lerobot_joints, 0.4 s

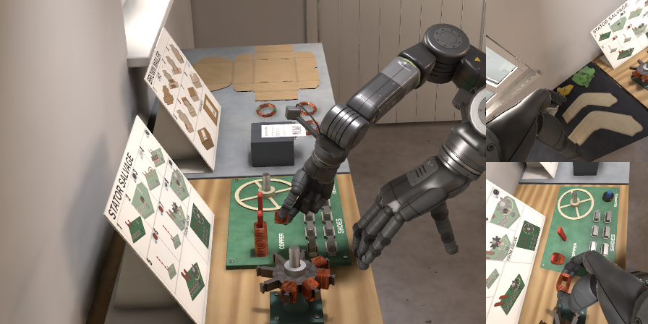R joints 135 35 -124 90 -89 63 -10, 666 -204 129, 60 46 -65, -8 -78 -62, 30, tips 15 25 124, 23 70 125, 6 70 125, -10 43 56, -22 42 51. L joints 135 51 -76 91 -93 101 -141, 527 283 360, -1 0 -100, -100 0 1, 96, tips 15 12 123, 21 -106 124, 4 -106 125, -13 -107 122, -28 -104 102. Torso joints 141. Base. Camera 723 1145 939, 1 -89 -45, -100 1 -5
{"right_j1.pos": 134.6, "right_j2.pos": 35.4, "right_j3.pos": -124.4, "right_j4.pos": 90.4, "right_j5.pos": -89.0, "right_j6.pos": 63.4, "right_j7.pos": -10.4, "right_grip.pos": 31, "right_thumb_x.pos": 15.1, "right_thumb_y.pos": 25.2, "right_thumb_z.pos": 123.6, "right_index_x.pos": 23.5, "right_index_y.pos": 70.0, "right_index_z.pos": 125.4, "right_middle_x.pos": 6.0, "right_middle_y.pos": 69.6, "right_middle_z.pos": 124.5, "right_ring_x.pos": -10.0, "right_ring_y.pos": 43.2, "right_ring_z.pos": 55.7, "right_little_x.pos": -21.9, "right_little_y.pos": 41.7, "right_little_z.pos": 50.6, "left_j1.pos": 135.4, "left_j2.pos": 51.5, "left_j3.pos": -75.6, "left_j4.pos": 90.9, "left_j5.pos": -92.9, "left_j6.pos": 100.8, "left_j7.pos": -141.2, "left_grip.pos": 100, "left_thumb_x.pos": 15.1, "left_thumb_y.pos": 12.0, "left_thumb_z.pos": 123.1, "left_index_x.pos": 21.1, "left_index_y.pos": -105.7, "left_index_z.pos": 124.2, "left_middle_x.pos": 4.0, "left_middle_y.pos": -106.2, "left_middle_z.pos": 125.3, "left_ring_x.pos": -12.5, "left_ring_y.pos": -106.9, "left_ring_z.pos": 121.5, "left_little_x.pos": -28.1, "left_little_y.pos": -104.4, "left_little_z.pos": 102.2, "t1.pos": 140.9, "forward.pos": 0.0, "left.pos": 0.0, "turn_left.pos": 0.0}

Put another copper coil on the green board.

{"right_j1.pos": 131.4, "right_j2.pos": 21.8, "right_j3.pos": -125.9, "right_j4.pos": 76.4, "right_j5.pos": -98.4, "right_j6.pos": 82.1, "right_j7.pos": -24.4, "right_grip.pos": 16, "right_thumb_x.pos": 16.2, "right_thumb_y.pos": 42.5, "right_thumb_z.pos": 119.4, "right_index_x.pos": 22.6, "right_index_y.pos": 62.2, "right_index_z.pos": 123.7, "right_middle_x.pos": 5.8, "right_middle_y.pos": 62.7, "right_middle_z.pos": 122.0, "right_ring_x.pos": -10.1, "right_ring_y.pos": 43.4, "right_ring_z.pos": 55.6, "right_little_x.pos": -21.2, "right_little_y.pos": 40.8, "right_little_z.pos": 51.3, "left_j1.pos": 135.3, "left_j2.pos": 51.5, "left_j3.pos": -75.6, "left_j4.pos": 91.0, "left_j5.pos": -92.9, "left_j6.pos": 100.7, "left_j7.pos": -141.2, "left_grip.pos": 100, "left_thumb_x.pos": 15.1, "left_thumb_y.pos": 12.0, "left_thumb_z.pos": 123.1, "left_index_x.pos": 21.1, "left_index_y.pos": -105.6, "left_index_z.pos": 124.2, "left_middle_x.pos": 4.0, "left_middle_y.pos": -106.2, "left_middle_z.pos": 125.3, "left_ring_x.pos": -12.5, "left_ring_y.pos": -106.9, "left_ring_z.pos": 121.5, "left_little_x.pos": -28.1, "left_little_y.pos": -104.4, "left_little_z.pos": 102.2, "t1.pos": 141.5, "forward.pos": -0.1, "left.pos": 0.0, "turn_left.pos": 0.0}
